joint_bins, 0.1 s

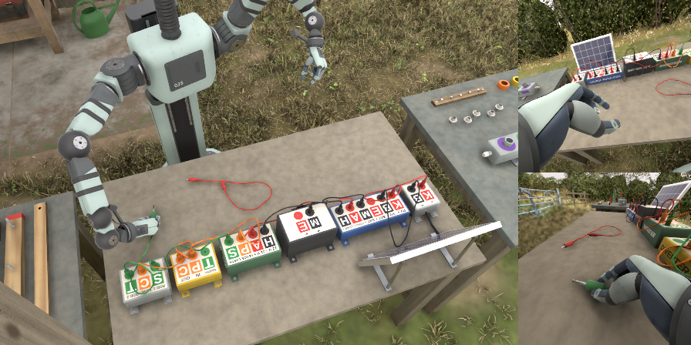R joints 92 52 39 62 18 -76 -90, 422 -323 20, -60 38 -70, 53 85 1, 4, tips 11 27 105, 14 50 106, 6 37 55, -9 34 49. L joints 160 17 -73 126 -70 -22 -21, 347 373 255, 6 -54 -84, -99 -12 0, 14, tips 13 -21 104, 13 -58 105, 5 -37 62, -8 -34 56. Torso joints 713. Base. Camera 1195 -384 1238, -49 32 -81, 54 84 0

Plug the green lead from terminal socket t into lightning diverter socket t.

130 128 127 129 129 128 128 0 128 130 127 128 127 127 128 128 128 128 128 127 128 128 128 128 128 128 128 45 128 128 128 128 128 128 128 128 128 128 128 128 128 128 128 128
